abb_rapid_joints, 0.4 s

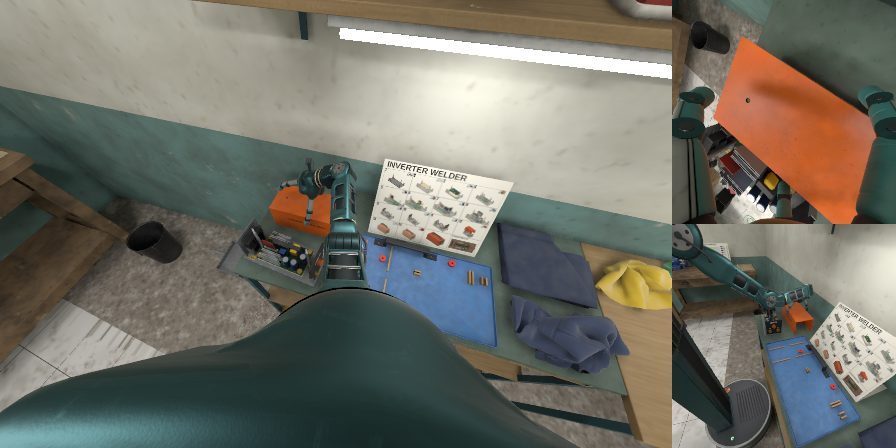R joints -9 41 53 63 -78 101, 605 243 126, 5 41 -91, -10 -90 -41, 148, tips 0 -92 148, 82 48 146, -83 48 146. Torso joints 743. Base. Camera 98 13 804, 53 10 -84, 19 -98 0
MoveAbsJ [-9.4,40.9,53.3,62.7,-77.6,100.7], vmax, fine, tool0;
g_MoveTo 147.8;
Set_thumb [0.0,-91.6,148.5];
Set_index [82.4,47.6,145.9];
Set_middle [-83.0,47.9,145.6];
Set_torso [743.1];
Set_base [0.0,0.0,0.0];

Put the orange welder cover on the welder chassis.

MoveAbsJ [-9.4,40.9,53.4,62.7,-77.6,100.7], vmax, fine, tool0;
g_MoveTo 140.4;
Set_thumb [0.0,-79.9,152.2];
Set_index [68.5,39.9,152.8];
Set_middle [-67.3,38.9,152.1];
